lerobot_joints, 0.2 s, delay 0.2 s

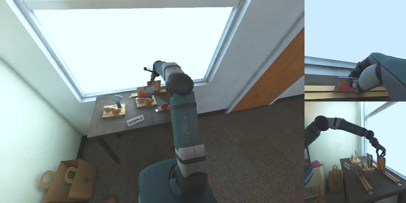R joints 2 39 71 34 31, 769 5 141, 6 31 -95, 89 -45 -9, 2, tips 15 37 124, 23 51 124, 6 57 126. Torso joints 470. Camera 19 156 664, 69 -15 -71, -21 -98 0
{"j1.pos": 2.1, "j2.pos": 39.3, "j3.pos": 71.0, "j4.pos": 34.0, "j5.pos": 31.5, "grip.pos": 2, "thumb_x.pos": 14.6, "thumb_y.pos": 37.3, "thumb_z.pos": 123.9, "index_x.pos": 23.1, "index_y.pos": 50.7, "index_z.pos": 123.8, "middle_x.pos": 6.4, "middle_y.pos": 57.4, "middle_z.pos": 125.9, "t1.pos": 470.1}

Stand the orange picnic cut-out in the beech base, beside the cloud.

{"j1.pos": 2.0, "j2.pos": 38.7, "j3.pos": 70.4, "j4.pos": 35.2, "j5.pos": 31.5, "grip.pos": 0, "thumb_x.pos": 17.0, "thumb_y.pos": 50.0, "thumb_z.pos": 119.5, "index_x.pos": 22.7, "index_y.pos": 48.3, "index_z.pos": 122.8, "middle_x.pos": 5.5, "middle_y.pos": 49.2, "middle_z.pos": 121.8, "t1.pos": 470.1}
